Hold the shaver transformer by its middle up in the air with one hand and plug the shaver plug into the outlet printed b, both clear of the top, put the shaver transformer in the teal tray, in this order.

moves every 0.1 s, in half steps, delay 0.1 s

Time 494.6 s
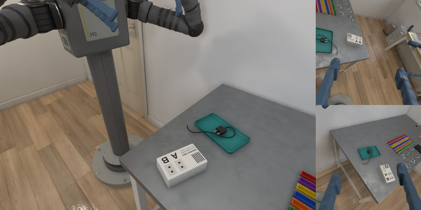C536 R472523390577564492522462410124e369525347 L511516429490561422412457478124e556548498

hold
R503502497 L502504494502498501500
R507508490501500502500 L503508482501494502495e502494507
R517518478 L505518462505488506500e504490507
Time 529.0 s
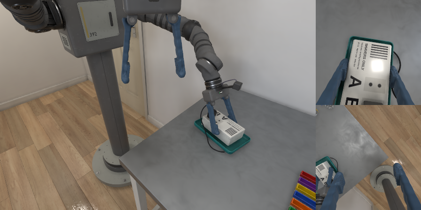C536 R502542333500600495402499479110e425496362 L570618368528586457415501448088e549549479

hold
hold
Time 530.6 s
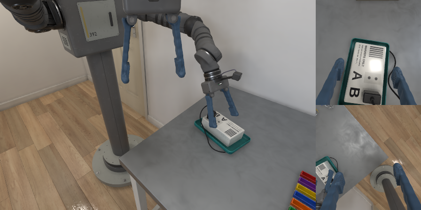C536 R502542333500600495402499479110e425496362 L568605371528586456415502448108e553542483

L459400532
L455408533
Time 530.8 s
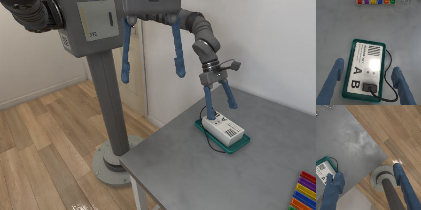C536 R502542333500600495402499479110e425496362 L565597374528585456415502448108e555537485

L460424530
L468442524
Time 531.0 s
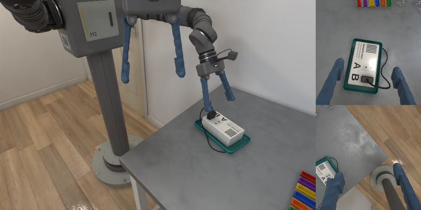C536 R502542333500600495402499479110e425496362 L561590376528585456415502448108e556534487

L479464515
L490480507
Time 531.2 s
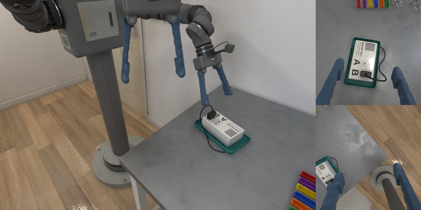C536 R502542333500600495402499479110e425496362 L559586378528585456415502448108e557531488

hold
hold
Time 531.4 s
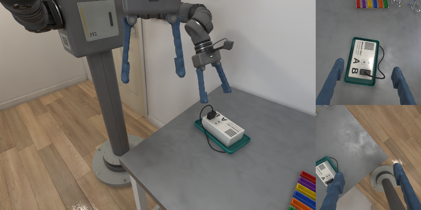C536 R502542333500600495402499479110e425496362 L559586378528586457415502448108e557531489

hold
hold
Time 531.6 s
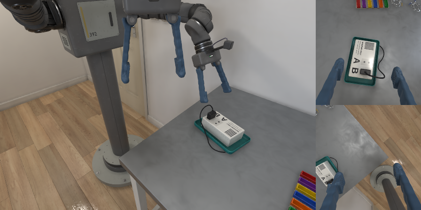C536 R502542333500600495402499479110e425496362 L559586378528586457415502448108e557531489

hold
hold
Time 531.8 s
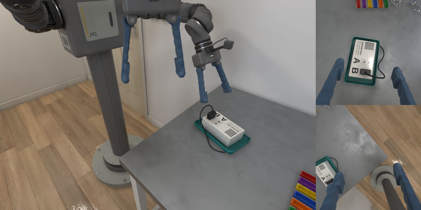C536 R502542333500600495402499479110e425496362 L559586378528586457415502448108e557531489

hold
hold
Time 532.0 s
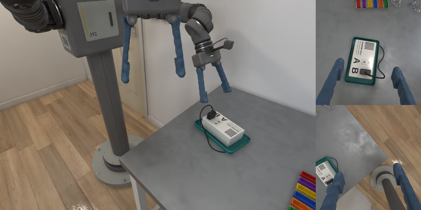C536 R502542333500600495402499479110e425496362 L559586378528586457415502448108e557531489

hold
hold
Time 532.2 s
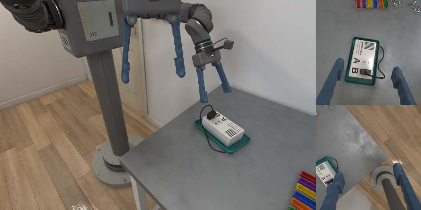C536 R502542333500600495402499479110e425496362 L559586378528586457415502448108e557531489

done
